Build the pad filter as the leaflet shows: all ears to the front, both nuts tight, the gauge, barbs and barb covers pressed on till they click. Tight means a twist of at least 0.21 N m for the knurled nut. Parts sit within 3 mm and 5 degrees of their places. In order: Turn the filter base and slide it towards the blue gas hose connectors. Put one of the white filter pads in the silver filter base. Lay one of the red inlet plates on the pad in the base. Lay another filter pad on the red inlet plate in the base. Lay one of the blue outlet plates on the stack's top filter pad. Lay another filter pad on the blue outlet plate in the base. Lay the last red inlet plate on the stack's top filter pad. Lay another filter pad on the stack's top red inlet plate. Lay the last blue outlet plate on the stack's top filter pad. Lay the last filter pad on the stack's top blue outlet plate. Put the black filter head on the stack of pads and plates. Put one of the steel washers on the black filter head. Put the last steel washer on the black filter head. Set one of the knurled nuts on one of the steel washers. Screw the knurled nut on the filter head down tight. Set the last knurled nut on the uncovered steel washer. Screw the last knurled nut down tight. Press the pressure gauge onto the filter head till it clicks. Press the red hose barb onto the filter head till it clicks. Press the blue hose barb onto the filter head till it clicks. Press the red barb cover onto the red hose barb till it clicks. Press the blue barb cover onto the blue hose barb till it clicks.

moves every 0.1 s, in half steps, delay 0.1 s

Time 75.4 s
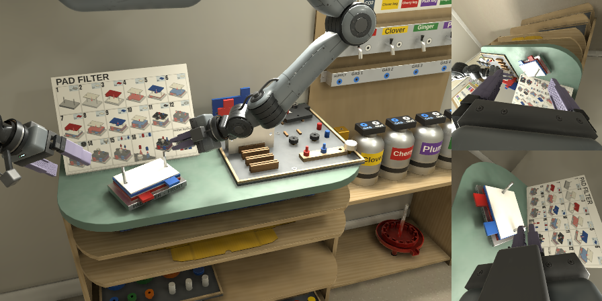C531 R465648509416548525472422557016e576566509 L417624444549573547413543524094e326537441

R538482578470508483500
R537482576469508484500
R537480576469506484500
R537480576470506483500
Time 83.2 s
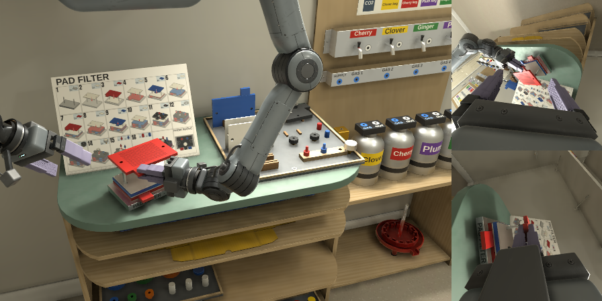C531 R443654484404500529500400500009e542587488 L417624444549573547413543524094e326537441

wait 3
R502504499
R503508501
R501512502
R500516500
R499518498
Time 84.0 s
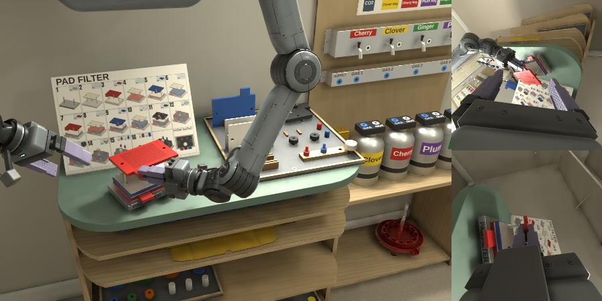C531 R444656484404500529500400500009e541588487 L417624444549573547413543524094e326537441

R498520501
R499518503502500499500
R500512500
R502506499
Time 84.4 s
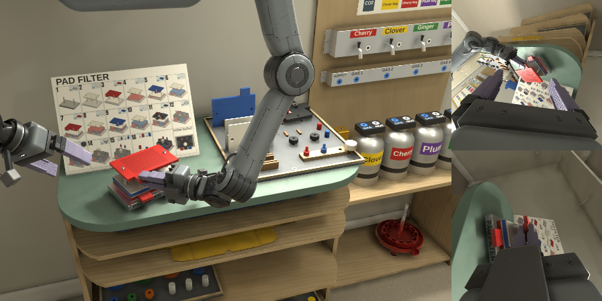C531 R443660484404500529500400500009e537588484 L417624444549573547413543524094e326537441

hold
hold
hold
R500500500
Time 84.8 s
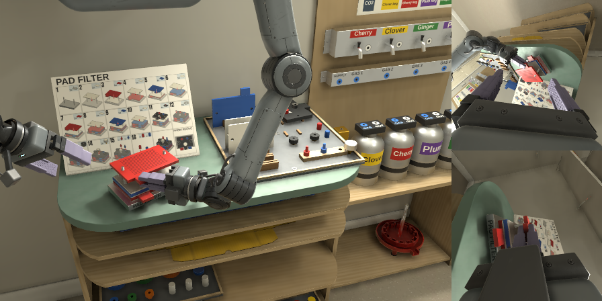C531 R444661484404500529500400499009e536588483 L417625444549573547413543524094e326537441

hold
hold
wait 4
R498496501
hold
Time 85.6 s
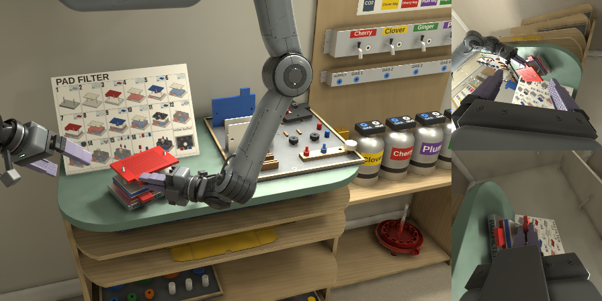C531 R444661484404500529499400500009e536588483 L417624444549573547413543524094e326537441

R499498503
hold
R499500503
hold
R500502500
hold
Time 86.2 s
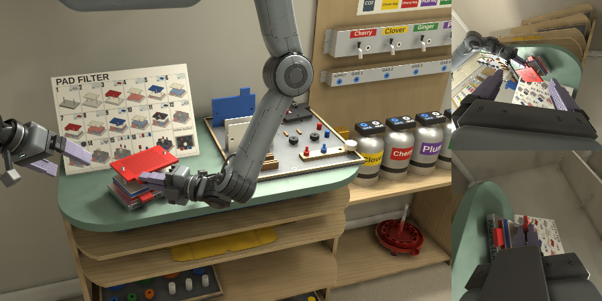C531 R443661484404500529500400500009e536588484 L417624444549573547413543524094e326537441

hold
hold
R502514499500500500500
R500528500
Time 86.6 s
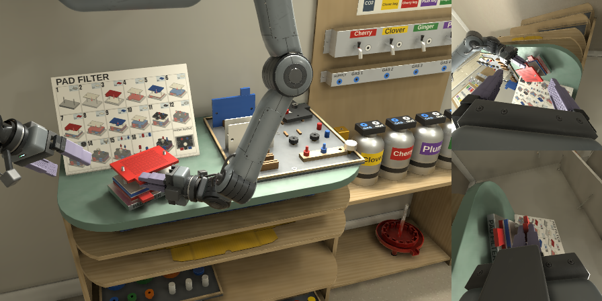C531 R444661484404500529499400500009e536588483 L417624444549573547413543524094e326537441

R497534499499500498500
R499532498
R500520500499500498500
R500506500
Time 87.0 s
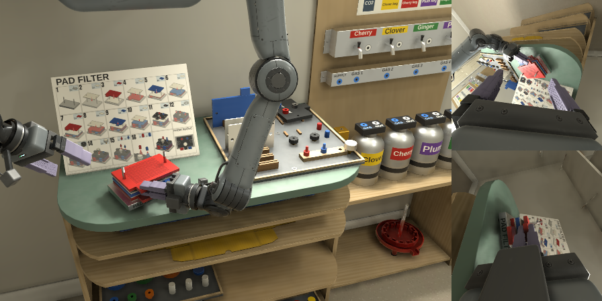C531 R444668484404501529499400501009e528589479 L417624444549573547413543524094e326537441

hold
hold
R500500500500500500510
R500500500500500500507
hold
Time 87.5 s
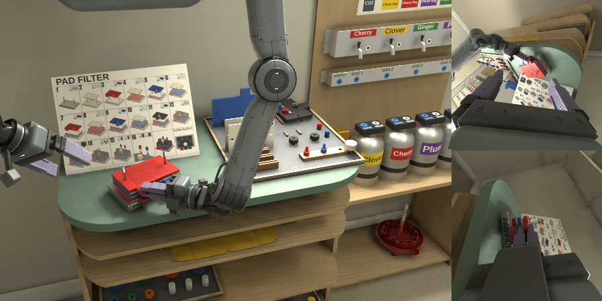C531 R444669484404502529498400501009e527589479 L417624444549573547413543524094e326537441

hold
R503498501
R514498496
R528498492
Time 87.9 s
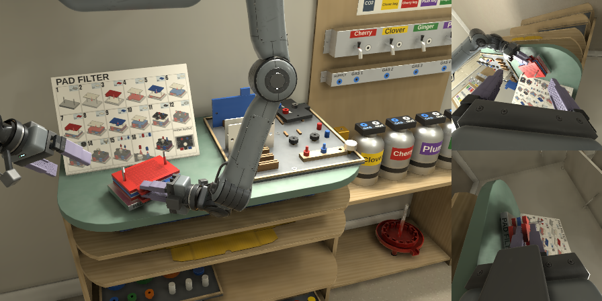C531 R444669484404502529498400501016e527589479 L417624444549573547413543524094e326537441

R536490486496502498500
R537476488491502496500
R531456492483504492500e587484544
R525444498475506487511e599478565
